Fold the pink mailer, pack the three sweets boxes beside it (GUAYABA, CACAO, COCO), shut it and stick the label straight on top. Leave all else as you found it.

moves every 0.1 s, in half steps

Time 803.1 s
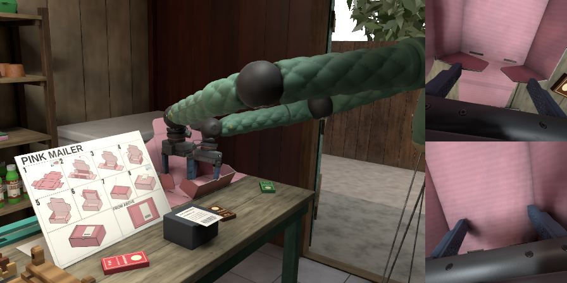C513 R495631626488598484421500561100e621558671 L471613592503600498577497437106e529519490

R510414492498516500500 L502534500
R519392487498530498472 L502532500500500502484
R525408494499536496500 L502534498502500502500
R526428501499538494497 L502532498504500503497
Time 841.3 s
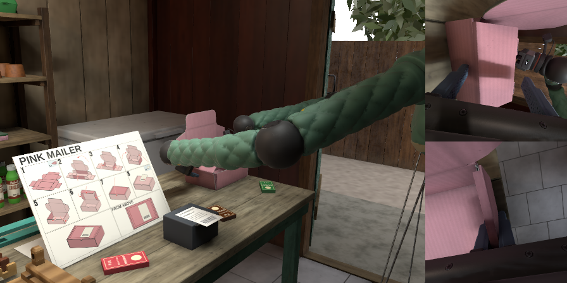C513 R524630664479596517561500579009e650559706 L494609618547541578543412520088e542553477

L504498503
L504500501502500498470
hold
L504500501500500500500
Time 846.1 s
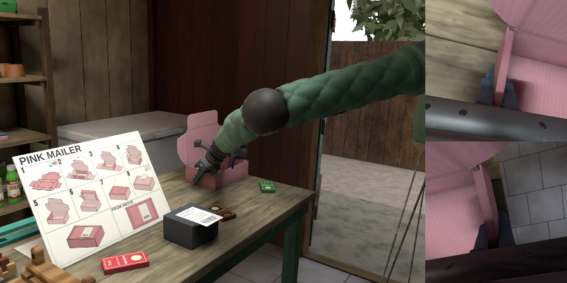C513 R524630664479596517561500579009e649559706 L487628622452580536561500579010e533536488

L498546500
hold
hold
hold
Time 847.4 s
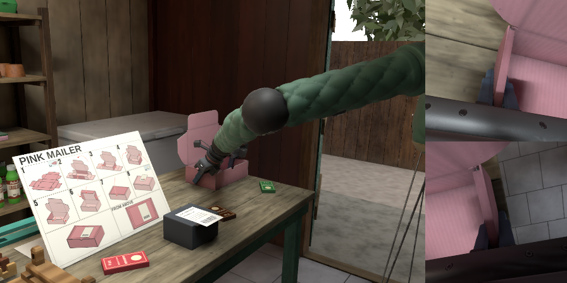C513 R524630664479596517562500579009e649559706 L487629622453581536561500579010e533535488

hold
R500502500500500500525 L498544502506498509524
hold
hold
R502500500
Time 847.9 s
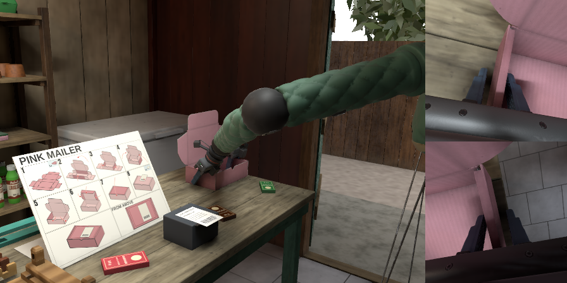C513 R524630664479596517562500579034e649559705 L487629622454581536561500579034e533535488

R502500500 L496542501
hold
R502494500 L496534501
R504464501 L496502501
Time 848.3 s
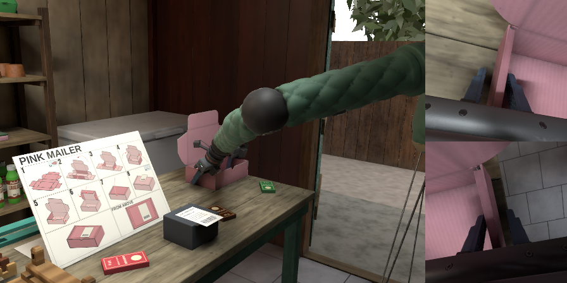C513 R524629664479596517562500579034e649559706 L487629622454581536561499579034e533535488

R509432497 L498464500e503498484
R514408492500498502500 L505426497e501480474
R521408483500494500503 L512404488505498507503e498460467
R525428476500482498500 L510406467504496503500
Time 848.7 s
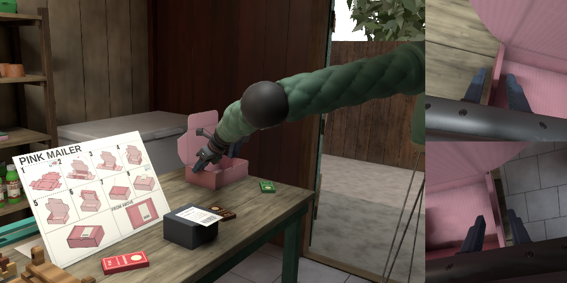C513 R527611662478596516559500581037e651553711 L488614620450578537560500580036e533530483

R523458472499470496503 L499430447500492498506
R522482467499464494500 L485464422499486492500
R520494469499462494500 L476490406498482487504e514478442
R520502469499462494500 L469502391497480485500e520482434
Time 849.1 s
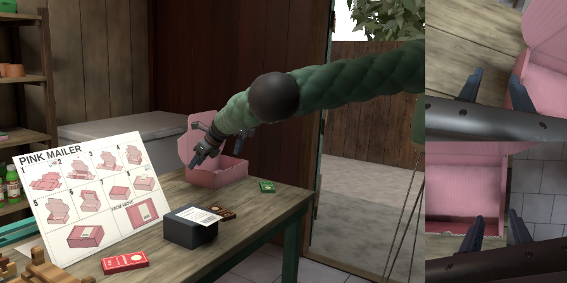C513 R531607656478597510536498593040e651549713 L485607603452582532551496586044e535524470

R519504471499462496505 L470502395499480486503e518480442
R522504469499462496500 L471506391499478486500
R521504471499464496503 L471502397499480486504
R520502469499462496500 L472504394497480485500
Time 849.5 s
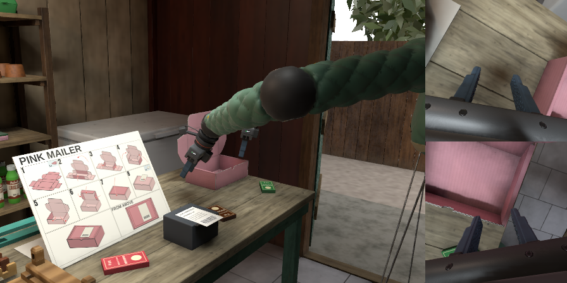C513 R535608649479598504510498600048e652548714 L478608581457587524537493593051e540520456

R519504471499462494503 L470502395497480485504
R521504471499462494500 L470502395499480486500e522484453
R521502471501462496500 L470502395499478486503e522484457
R521502471501462496500 L472502395497480485500e521486461
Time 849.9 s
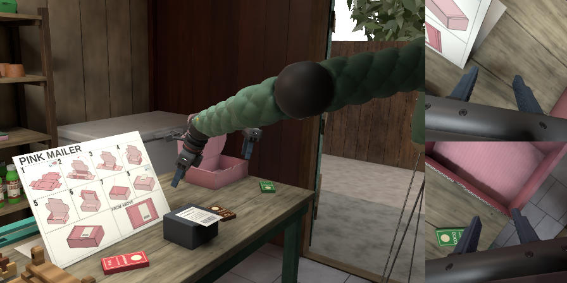C513 R538608643482598499482498598051e652546715 L472608559463591517522491597058e546517445

R519502471501462496505 L472502395497480485504e520492465
R520502469501462494500 L470502393499478486500e520492467
R521502471501462494503 L472502394499478486504e520492469
R521502471501464496500 L472502394497480485500e519494471
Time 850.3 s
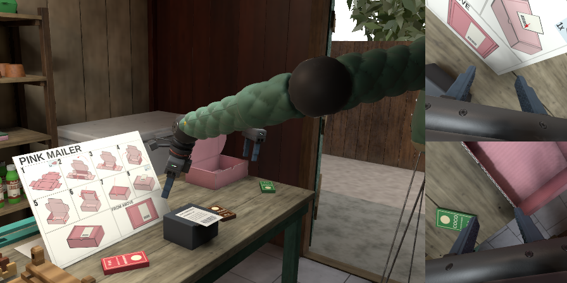C513 R542608637487599496456498590059e650544714 L465609537471595511506490599066e551514436

R521504471501462496500 L472502395497480485503e516496476
R522502469503462496500 L472502395499480486500e514496480
R521502471503462496505 L472500394499478486504e511492484
R521502471503462496500 L472500392496478487500
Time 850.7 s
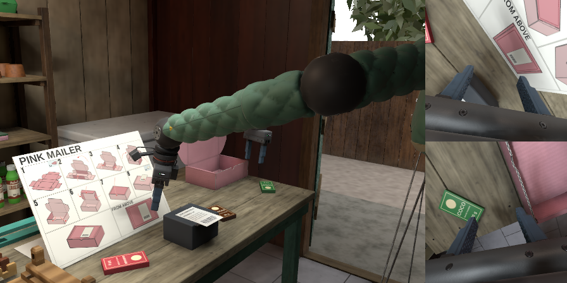C513 R546609631491599495434498575064e649543713 L459609515480598506490492599073e555513430

R521500471503462496503 L472500395496480487504
R521502471503462496500 L472502395497480485500
R521502473505462497503 L472500394499478486504
R521502473505462497500 L473498398499478486500
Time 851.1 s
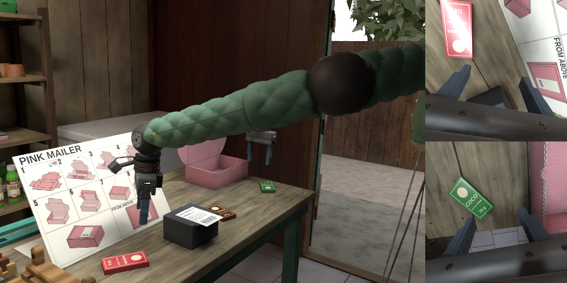C513 R550609625494600496416498554070e646541712 L453609493490599502475495597081e558512427

R521502473505462497500 L474500396497480485503
R521502473505462497500 L472500395497480485500e490502512
R519500473503462496505 L474500408498482487500e487500516
R521500471503462496500 L484498442499488494500
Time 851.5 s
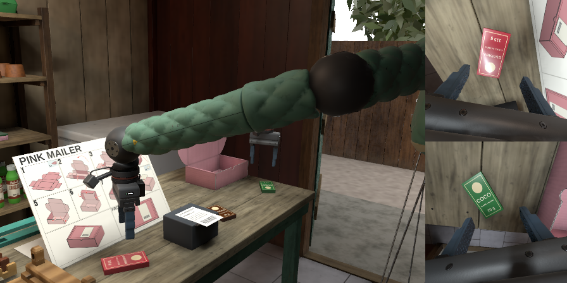C513 R553609619498600497404499529075e643539710 L447609473500600501462499593084e558512427

R521502473505462497503
R521502473504462499500 L504498499
R519502475502466498500
R513502484502478498500
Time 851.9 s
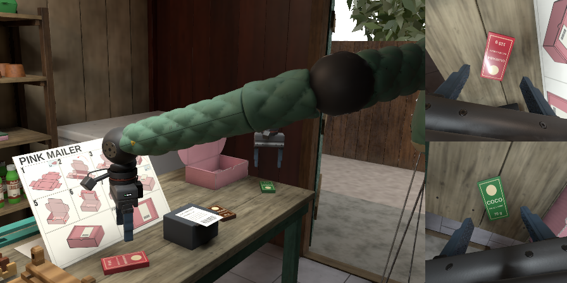C513 R557610614500600500400500504078e640537708 L447609472500600500461500592084e558512427

R507500495
hold
hold
hold
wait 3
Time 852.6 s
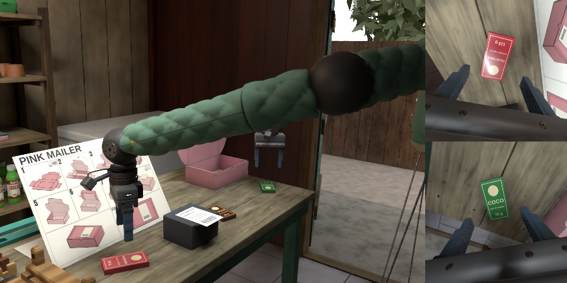C513 R557610614500600500400500502078e639537708 L447609472500600500461500592084e558512427

R504534499 L502534500
R504568499500500500496 L502568500500502500497
R504582501 L502580500
R502574500500502500490 L502570500500502500493
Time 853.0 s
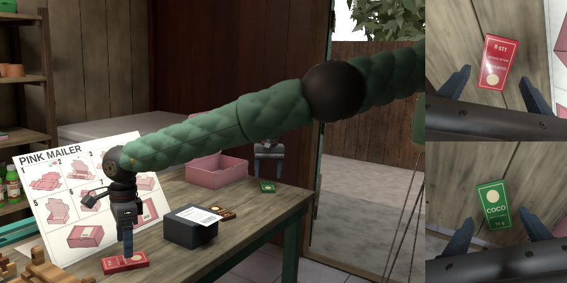C513 R557622614501600500400501503068e640542706 L446622472500600500462500593074e555516430

R502564500 L504562501500500502500
R502556500500500502500 L504554501
R502532500 L502532500
R504514501
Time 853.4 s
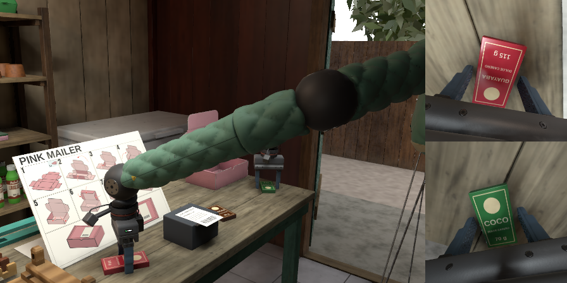C513 R557632614500600500400500503068e641548704 L447632472500600500462500593074e554520434

L502498498
R504500499500500500475 L502498498500500500475
hold
R502500500
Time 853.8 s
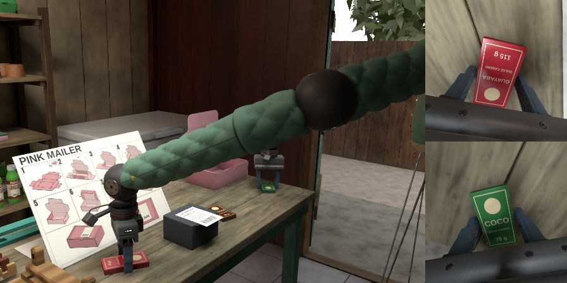C513 R558632613500600500400500503052e640548704 L447632472500600500462500593058e554520434

hold
L504498501
R502500500
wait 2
R502496500 L502494500
R502472500 L502470500
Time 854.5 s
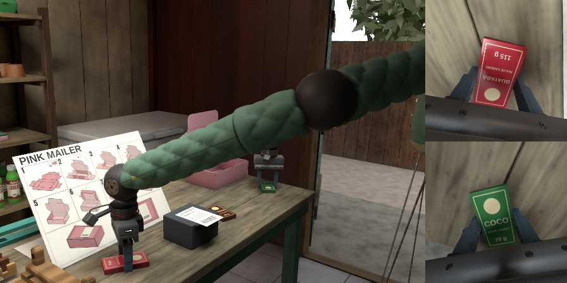C513 R558631613500600500400500503051e641548704 L447631472500600500462500593058e554520433

R502444500 L502442500
R502430500 L504428501e504474489
R502432500 L504430503
R502458500 L502454500
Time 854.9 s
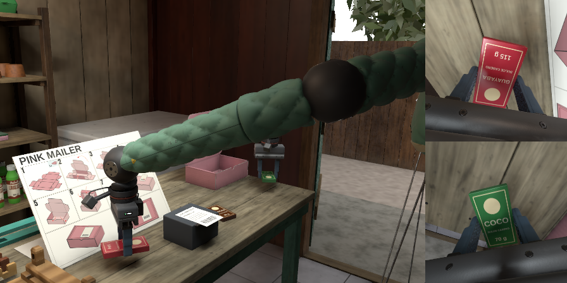C513 R557619613500600500400500503051e640542706 L447619472500600500462500593058e556515430

R502484500 L502482500
hold
hold
R482480521500486500500 L525484531500516500500
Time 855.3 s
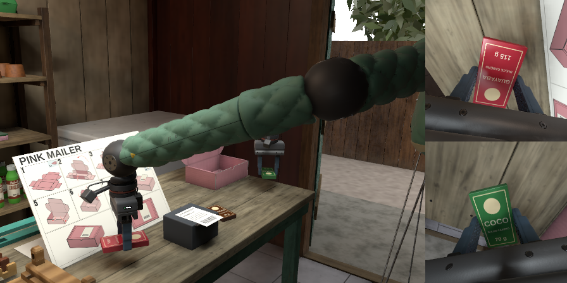C513 R557617613500600500400500503051e640541706 L447617472500600500462500593058e556515429

R460462542500470500500 L546472559500530500500
R450452552500464500500 L556464573500538500500
R448456552500462500500 L556466573500538500500
R449458550500462502500 L553470576500536500500
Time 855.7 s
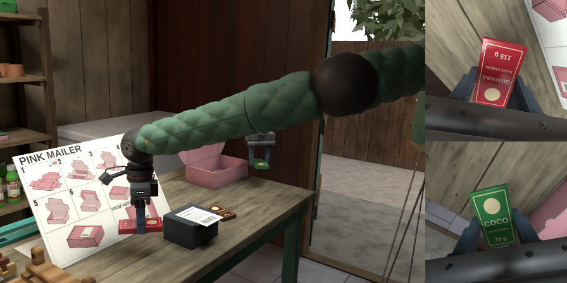C513 R548609623501600500402501480051e638533708 L456611485500600500485500599058e559512425

R449462550500462502500 L553472578500534500500e493492507
R451472550500464500500 L547476579500530500500
R448478552500462500500 L546478585500528500500
R451490548500464500500 L542486587500522498500
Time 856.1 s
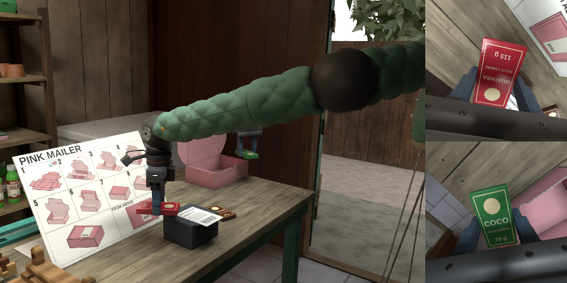C513 R537603633501600500411500454051e636527707 L466606502499600500507500600058e559511426

R449494550502462502500 L539488590500520498500
R449502550502462502500 L535492589500516500500
R451508550500462502500 L533492591500516500500e468504541
R453520549500464500500 L531494591500514500500
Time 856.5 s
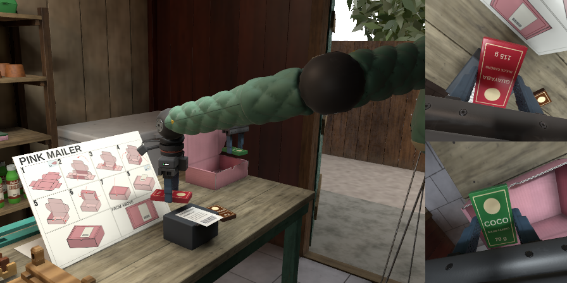C513 R527603642500600500425500434051e633526705 L472605518500600500519500598058e554512432

R455534545500468500500 L531494591500512500500
R468554529502478502500 L530498593500510500500
R487572514502490502500 L528498592502510500500
R499580504 L528498592502510500500e466510557
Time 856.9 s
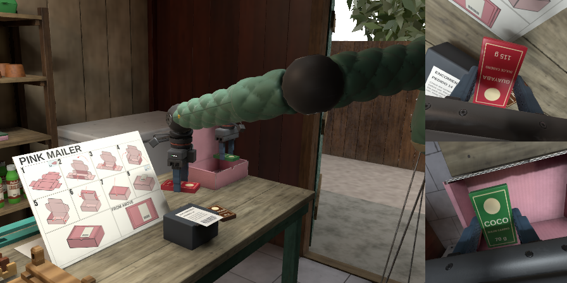C513 R518614649500600500439500421051e631530701 L478604540500600500528500596058e548514440

R502576500 L529498590500512500500e465508561
R504562499 L529498590500512500500e464506565
R504544501 L528498592500510500500
R504532501 L528498594500510500500
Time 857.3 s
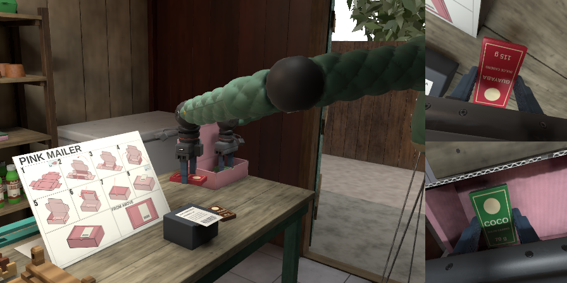C513 R518627650500600500439500421051e630537698 L483604558500600500536500593058e542515452

R504528501500500500511 L530498595500510500500
R502518500 L528498592500510500500
L527498588502510500500e474510568
L519498554
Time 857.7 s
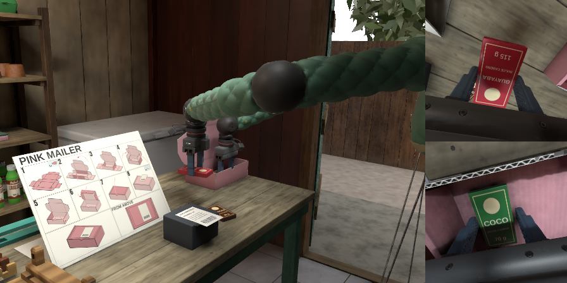C513 R518631650500600500439500421062e630539696 L488604577500600500542500591058e536517465

L508496522
hold
hold
hold
hold
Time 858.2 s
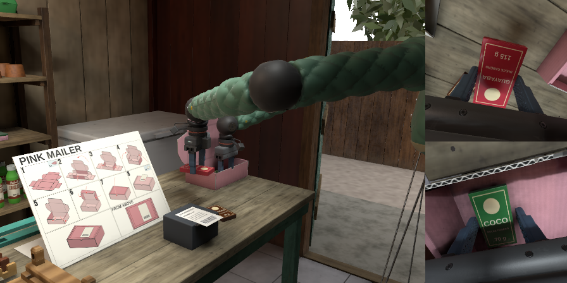C513 R518631650500600500439500421062e630539696 L489604580500600501543499590058e535517466

L514500537500506502500
R500492498 L524500573500510502500
R500458500 L530498595498512500500e474508587
R502418500 L528496592500510500500
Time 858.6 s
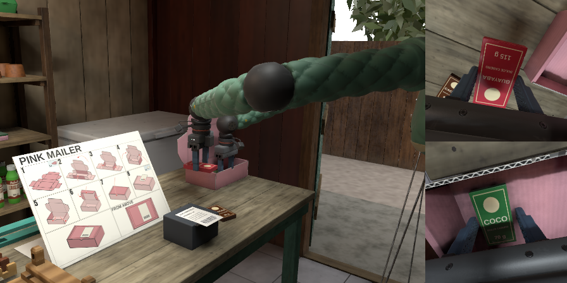C513 R518628650500600500439500421062e630538697 L492604592500600500548500588058e532519476

R504394501498500500500 L528496592500510500500
R508396503496504499500 L531500591500510500500
R510404512490514498500 L528498592500510500500e487512587
R515414517482524497497 L528500594502510502500e489508587
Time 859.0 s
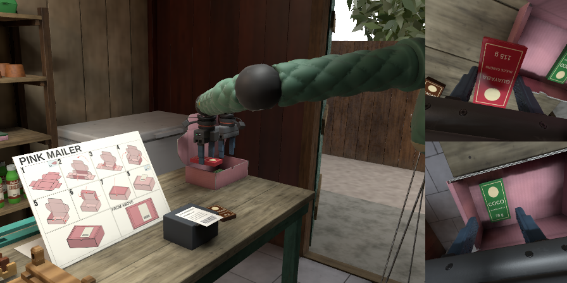C513 R519607650500600497436498423062e632528703 L498604611501600500554500584058e529521492

R520428524476530496500 L527502590502510502500e491508588
R522436522476532496497 L528514584500510500500e495516586
R520440524476532496500 L519538562500508500500e500526571
R519442520476532496500 L512564535e503534549
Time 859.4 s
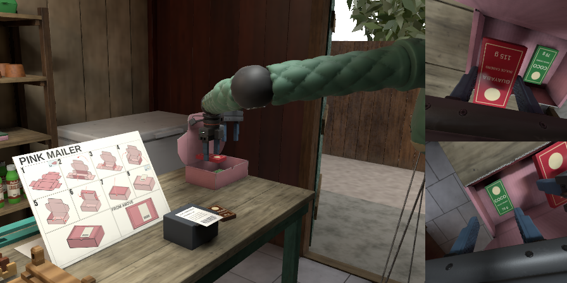C513 R522593655501598481421489440058e639525711 L502607628500600500560500580058e528523508

R519444522476534496500 L506582511
R518444524476532496500 L504578503
R516448523476530496500 L502566500
R512456524476532496497 L502552500
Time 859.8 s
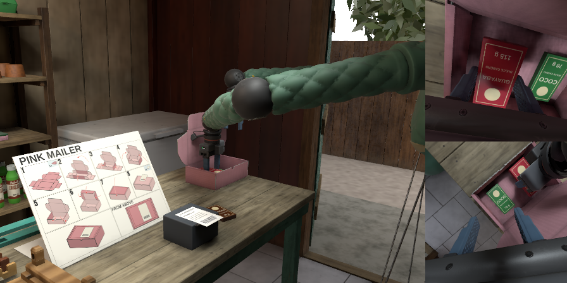C513 R526581660497594465409483463058e647526718 L503624629500600500560500580058e529531512

R510464524476532496500 L502538500
R506468525476532496500 L502532498500502500510
R503472527476532498500 L502518500
R502478525476532498500 L502508498
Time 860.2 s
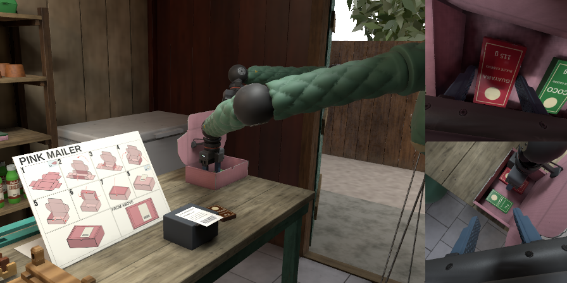C513 R526574665490587451402482488055e654528723 L503631630500600500561500579068e530535513

R499486526476532496500
R495490526476532496496 L502492498
R493496527476532496500 L502458500e495478503
R491504529476532498495 L502422500e491458496
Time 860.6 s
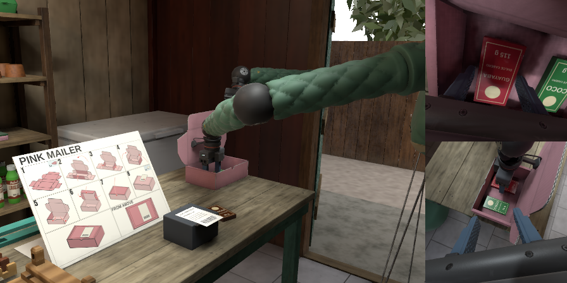C513 R525572671480578441402485513053e661533725 L503628629500600500561500579068e530533512

R489506528476532498500 L502398498
R487514528476532496500e518528501 L504404487500500500503
R485512528476532496500 L504430454500504500500
R483516527478534496500 L506460420500508500505
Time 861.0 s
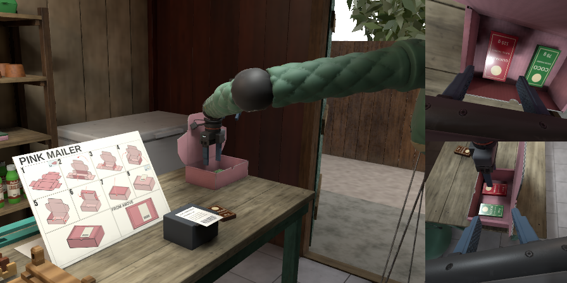C513 R522574677468568434408492537050e665538727 L503609626500600500561500579071e528523505

R482520523478532498500 L508488396498510500500
R476522518478532498497 L507496390498510500500e510486406
R472534499482526497500 L507504390500512500500
R465540480486518498500 L507504392500512498504
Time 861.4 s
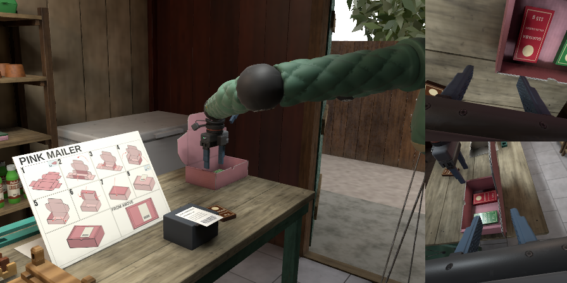C513 R517579680455559433418502557047e668545726 L504607604499600500567500574073e531520484

R464544461492510501500 L510506388500510498500
R465542455498504502500 L509504390500510500500
R468540452 L509502390500510500500e530488412
R471538456 L509502392498512500503e531482416
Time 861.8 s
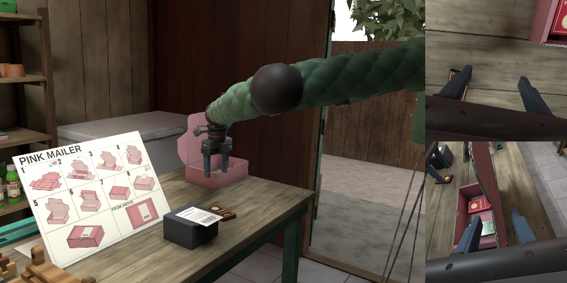C513 R510587673452557433420504560047e661550719 L506608584499600501572500569077e537519463

R483524471 L509502390498512500500
L509504392498510500500
L509502392500510500500
L510502400500510500500
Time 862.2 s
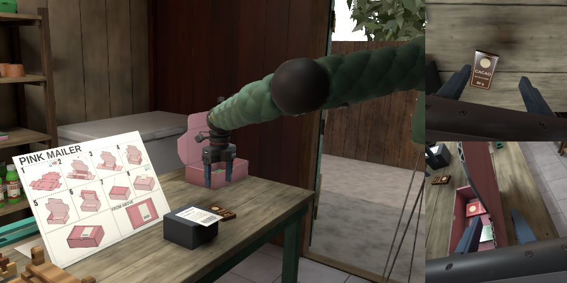C513 R507591668452557433420504560047e659552717 L507609559500600500578500562080e546515445

L506502432
L504500476500502500503
hold
L502500502
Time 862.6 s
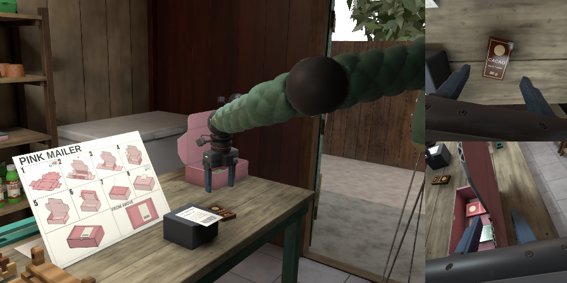C513 R507591668452557433420504560047e658552717 L508609550500600500580500560083e550514437

hold
hold
hold
hold
hold
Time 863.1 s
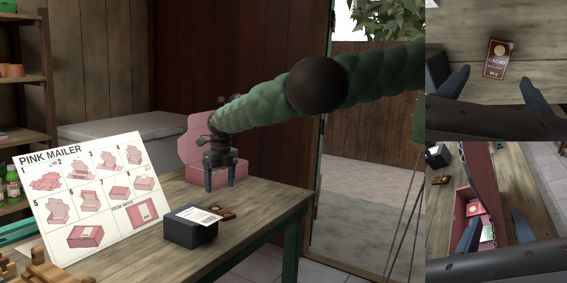C513 R507591668452557433420504560047e658552717 L508609550500600500580500560083e550514438

L504534501
L506568499500500500496e488518522
L508584499e485522528
L506572501500500500490
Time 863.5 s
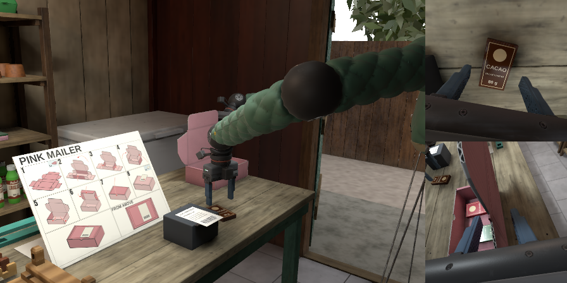C513 R507591668452557433420504560047e658552717 L509622550500600500580500560073e549517440

L504564501
L502552498
L504532499
hold
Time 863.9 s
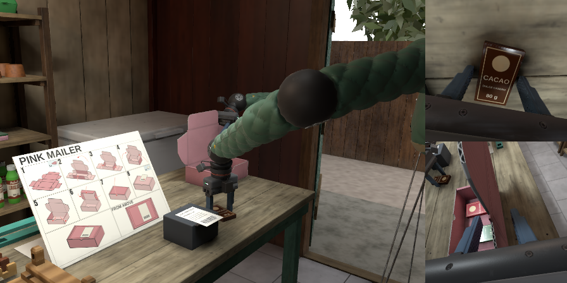C513 R507591668452557433420504560047e658552717 L509632550500600500580500560073e547521443

hold
L502498502500500500474
hold
L502500500
hold
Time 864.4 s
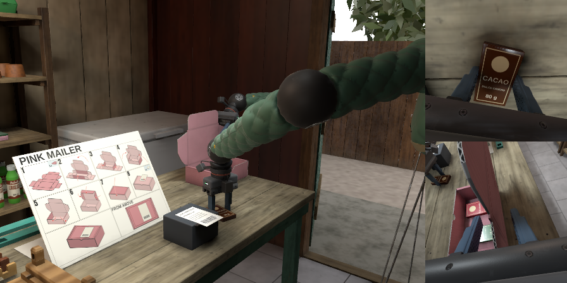C513 R507591668452557433420504560047e658552717 L509631550500600500580500560055e547521443

hold
hold
L502496500
L502472500
L502444500
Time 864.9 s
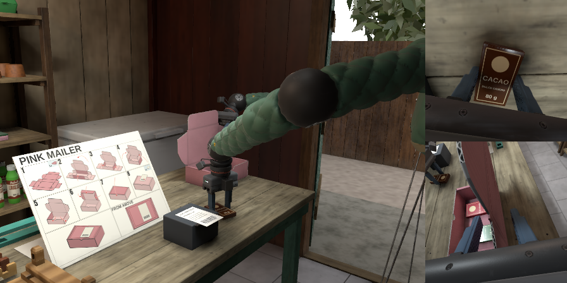C513 R506591668452557433420504560047e658552717 L509630550500600500580500560055e548521442

L504430501
L504432501
L502456500
L502484500
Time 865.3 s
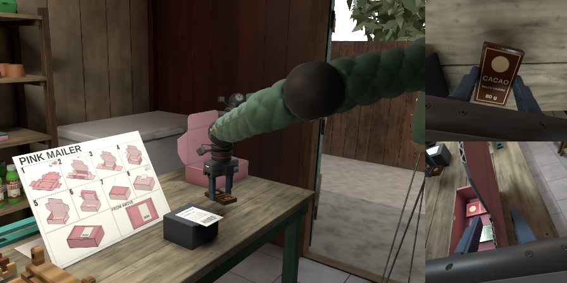C513 R507591668452557433420504560047e658552717 L509617550500600500580500560055e549517439

hold
hold
L499492542500496502500e474500542
L495486584500492502500
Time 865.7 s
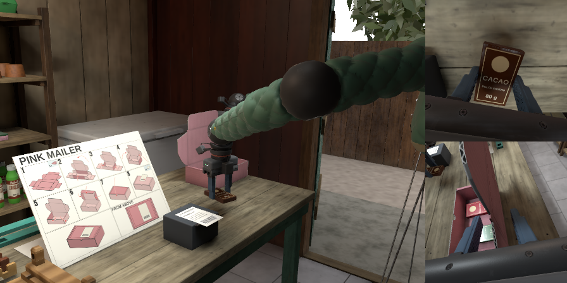C513 R507591668452557434420504560047e659552717 L508616555500600500579500562055e548517441

L495480611500490500500
L493482606500490500500
L494480603500490500500
L494482603502490502500e461508597
